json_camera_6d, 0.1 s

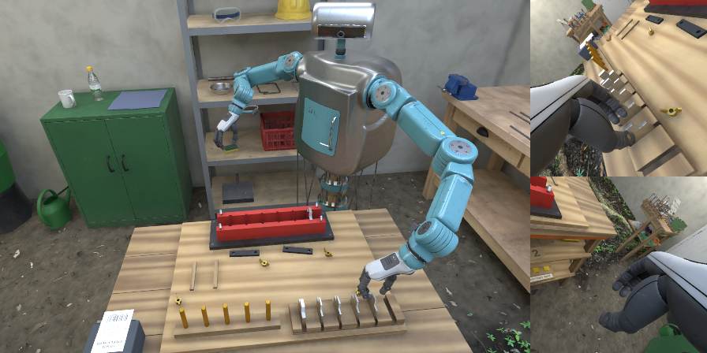R -159 -137 1448, 3 83 55, -82 34 -47, 40, tips 15 19 124, 21 74 126, 4 74 125. L 289 300 887, 2 83 56, 100 -7 6, 24, tips 15 -27 125, 22 -67 126, 4 -66 126. Base. Camera 1716, -3 -83 -56
{"right": {"position": [-0.159, -0.137, 1.448], "rotation": [0.576, 0.439, -0.690, -0.817, 0.340, -0.465], "gripper": 0.040, "thumb": [0.015, 0.019, 0.124], "index": [0.021, 0.074, 0.126], "middle": [0.004, 0.074, 0.125]}, "left": {"position": [0.289, 0.300, 0.887], "rotation": [-0.085, -0.553, 0.829, 0.996, -0.068, 0.057], "gripper": 0.024, "thumb": [0.015, -0.027, 0.125], "index": [0.022, -0.067, 0.126], "middle": [0.004, -0.066, 0.126]}, "base": [0.000, 0.000, 0.000]}

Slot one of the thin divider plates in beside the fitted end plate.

{"right": {"position": [-0.159, -0.137, 1.448], "rotation": [0.576, 0.439, -0.690, -0.817, 0.341, -0.465], "gripper": 0.040, "thumb": [0.015, 0.019, 0.124], "index": [0.021, 0.074, 0.125], "middle": [0.004, 0.074, 0.125]}, "left": {"position": [0.289, 0.303, 0.888], "rotation": [-0.086, -0.551, 0.830, 0.996, -0.070, 0.057], "gripper": 0.022, "thumb": [0.015, -0.031, 0.125], "index": [0.021, -0.063, 0.126], "middle": [0.004, -0.063, 0.126]}, "base": [0.000, 0.000, 0.000]}
